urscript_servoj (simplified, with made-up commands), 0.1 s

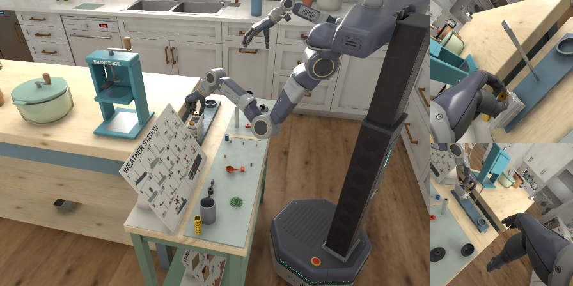R joints 41 74 -64 81 86 -68 -22, 585 -116 1117, 10 14 -99, 57 80 17, 96, tips 15 -12 123, 21 106 124, 4 106 125, -13 107 122, -28 104 102. L joints 40 35 -41 81 11 -73 17, 588 316 922, -2 2 -100, -97 -25 1, 18, tips 15 -31 124, 24 -63 125, 6 -64 125, -10 -43 56, -22 -42 51. Torso joints 657. Base. Camera -356 1167 1705, 56 -57 -61, -73 -69 -2
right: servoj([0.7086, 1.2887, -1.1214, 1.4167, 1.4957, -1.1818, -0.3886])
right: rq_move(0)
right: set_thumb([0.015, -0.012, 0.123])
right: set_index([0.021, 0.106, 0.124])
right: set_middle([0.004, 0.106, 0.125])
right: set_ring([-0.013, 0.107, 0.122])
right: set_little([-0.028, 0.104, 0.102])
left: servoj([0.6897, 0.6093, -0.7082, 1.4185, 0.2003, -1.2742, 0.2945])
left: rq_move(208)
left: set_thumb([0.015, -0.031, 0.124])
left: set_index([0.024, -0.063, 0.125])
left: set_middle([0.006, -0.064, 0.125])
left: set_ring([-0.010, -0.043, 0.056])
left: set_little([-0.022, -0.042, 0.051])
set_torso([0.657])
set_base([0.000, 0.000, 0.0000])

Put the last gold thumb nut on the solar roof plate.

right: servoj([0.7093, 1.2886, -1.1213, 1.4178, 1.4956, -1.1820, -0.3880])
left: servoj([0.6908, 0.6006, -0.7099, 1.4170, 0.1959, -1.2659, 0.2942])
left: rq_move(248)
left: set_thumb([0.016, -0.042, 0.121])
left: set_index([0.022, -0.058, 0.123])
left: set_middle([0.006, -0.057, 0.122])
left: set_ring([-0.010, -0.043, 0.055])
left: set_little([-0.021, -0.041, 0.052])
set_base([0.000, 0.000, 0.0005])
